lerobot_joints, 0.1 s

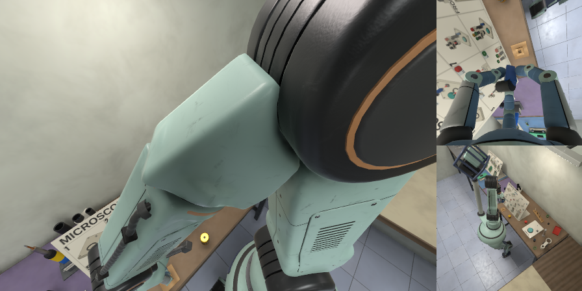R joints -52 0 142 -28 34 -51, 208 208 995, 17 -6 -98, -58 80 -15, 15, tips 0 -15 146, 18 10 145, -11 6 145. Torso joints 290. Base. Camera 29 153 1543, 50 -49 -72, -70 -71 0
{"j1.pos": -52.4, "j2.pos": -0.1, "j3.pos": 141.9, "j4.pos": -28.5, "j5.pos": 33.6, "j6.pos": -50.9, "grip.pos": 11, "thumb_x.pos": 0.0, "thumb_y.pos": -14.5, "thumb_z.pos": 145.7, "index_x.pos": 17.8, "index_y.pos": 9.8, "index_z.pos": 145.2, "middle_x.pos": -10.8, "middle_y.pos": 6.0, "middle_z.pos": 145.4, "t1.pos": 290.0, "forward.pos": 0.0, "left.pos": 0.0, "turn_left.pos": 0.0}

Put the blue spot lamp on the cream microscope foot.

{"j1.pos": -50.4, "j2.pos": -2.5, "j3.pos": 141.9, "j4.pos": -26.7, "j5.pos": 35.8, "j6.pos": -45.3, "grip.pos": 0, "thumb_x.pos": 0.0, "thumb_y.pos": -6.5, "thumb_z.pos": 141.7, "index_x.pos": 8.8, "index_y.pos": 3.8, "index_z.pos": 140.1, "middle_x.pos": -4.8, "middle_y.pos": 1.0, "middle_z.pos": 141.4, "t1.pos": 290.0, "forward.pos": 0.0, "left.pos": 0.2, "turn_left.pos": 0.0}
